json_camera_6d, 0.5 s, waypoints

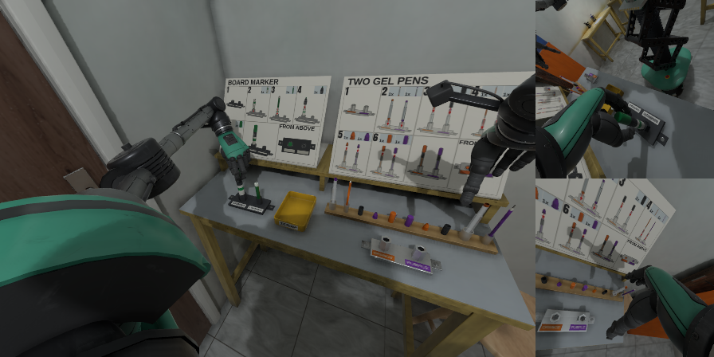R 382 6 380, 10 81 58, 71 -47 53, 96, tips 15 -12 123, 21 106 124, 4 106 125, -13 107 122, -28 104 102. L -105 -13 683, 11 80 58, -56 -43 70, 26, tips 15 -26 124, 24 -68 125, 7 -67 125, -10 -40 66, -21 -39 59. Base. Camera 493, -10 -81 -58
{"right": {"position": [0.382, 0.006, 0.380], "rotation": [-0.697, -0.357, 0.622, 0.709, -0.470, 0.525], "gripper": 0.096, "thumb": [0.015, -0.012, 0.123], "index": [0.021, 0.106, 0.124], "middle": [0.004, 0.106, 0.125], "ring": [-0.013, 0.107, 0.122], "little": [-0.028, 0.104, 0.102]}, "left": {"position": [-0.105, -0.013, 0.683], "rotation": [-0.820, 0.405, -0.405, -0.562, -0.433, 0.704], "gripper": 0.026, "thumb": [0.015, -0.026, 0.124], "index": [0.024, -0.068, 0.125], "middle": [0.007, -0.067, 0.125], "ring": [-0.010, -0.040, 0.066], "little": [-0.021, -0.039, 0.059]}, "base": [0.000, 0.000, 0.000]}

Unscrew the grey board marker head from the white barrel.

{"right": {"position": [0.382, 0.006, 0.380], "rotation": [-0.697, -0.357, 0.621, 0.709, -0.470, 0.526], "gripper": 0.096, "thumb": [0.015, -0.012, 0.123], "index": [0.021, 0.106, 0.124], "middle": [0.004, 0.106, 0.125], "ring": [-0.013, 0.107, 0.122], "little": [-0.028, 0.104, 0.102]}, "left": {"position": [-0.104, 0.002, 0.694], "rotation": [-0.946, 0.261, -0.193, -0.308, -0.532, 0.789], "gripper": 0.026, "thumb": [0.015, -0.027, 0.124], "index": [0.024, -0.067, 0.125], "middle": [0.007, -0.067, 0.125], "ring": [-0.010, -0.041, 0.066], "little": [-0.021, -0.039, 0.059]}, "base": [0.000, 0.000, 0.001]}
